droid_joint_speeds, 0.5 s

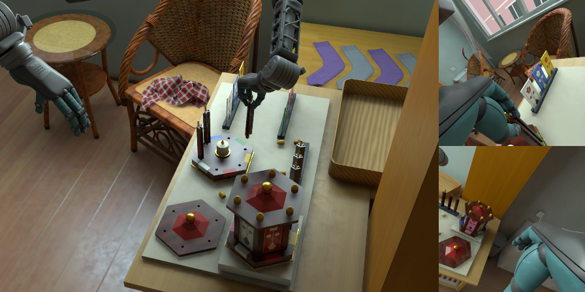R joints 26 68 -10 116 78 -77 1, 501 -345 487, 1 -1 -100, 87 50 0, 96, tips 15 -12 123, 21 106 124, 4 106 125, -13 107 122. L joints 60 38 -84 78 100 -103 -133, 419 221 213, -10 -1 -99, 99 9 -11, 6, tips 15 -36 124, 24 -57 125, 6 -57 124, -10 -43 56. Torso joints 551. Base. Camera 1364 -538 1165, -60 41 -68, 57 82 -1

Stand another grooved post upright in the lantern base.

[-0.01, 0.00, 0.00, 0.00, 0.00, 0.00, 0.00, 0.00, 0.000, 0.000, 0.000, 0.000, 0.000, 0.000, 0.000, 0.000, 0.000, 0.000, 0.000, 0.000, 0.34, -0.22, -0.68, 0.46, -0.25, -0.02, -0.54, 1.00, 0.002, -0.007, -0.003, 0.001, 0.002, 0.000, 0.000, 0.004, -0.002, 0.000, 0.000, 0.000, 0.000, 0.000, 0.000, 0.000]
